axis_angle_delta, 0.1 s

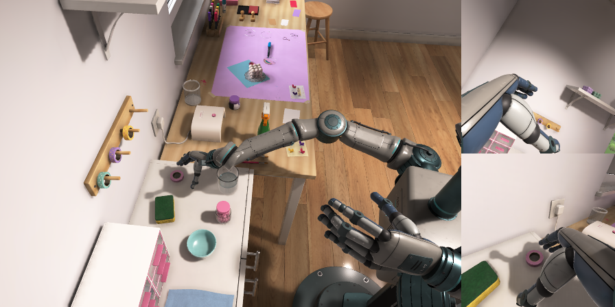R 800 -45 71, 40 41 -82, 75 -66 3, 93, tips 15 -10 122, 21 103 119, 4 105 123, -13 105 119, -28 102 98. L 317 238 570, 71 -70 -14, -69 -62 -38, 93, tips 15 10 122, 21 -103 119, 4 -105 123, -13 -106 119, -28 -102 98. Camera 423 567 1027, 21 -61 -77, -95 -32 0

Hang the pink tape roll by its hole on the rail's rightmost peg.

right position: 0.1 0.3 -0.2; rotation: -0.38 0.19 0.90 1.7
